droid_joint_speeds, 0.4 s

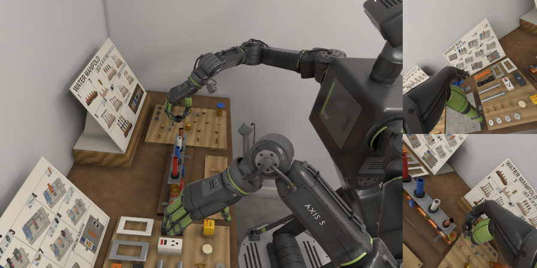R joints 71 51 -68 105 54 -73 43, 548 -213 994, 0 -1 -100, 99 15 0, 20, tips 15 28 124, 23 63 125, 6 64 125, -10 43 56, -22 42 50. L joints 74 59 -50 107 64 -90 39, 519 298 1113, 0 0 -100, -100 0 0, 96, tips 15 12 123, 21 -106 124, 4 -106 125, -13 -107 122, -28 -104 102. Torso joints 451. Base. Camera 584 650 1635, -11 -76 -64, -99 8 8

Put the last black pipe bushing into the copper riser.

[0.17, -0.33, -0.08, 0.13, -0.27, -0.64, 0.88, 0.94, 0.000, 0.000, 0.000, 0.000, 0.000, 0.000, 0.000, 0.000, 0.000, 0.000, 0.000, 0.000, 0.000, 0.000, 0.000, 0.00, 0.00, 0.00, 0.00, 0.00, 0.00, 0.00, 0.00, 0.000, 0.000, 0.000, 0.000, 0.000, 0.000, 0.000, 0.000, 0.000, 0.000, 0.000, 0.000, 0.000, 0.000, 0.000, 0.000, 0.000, 0.000, 0.000]
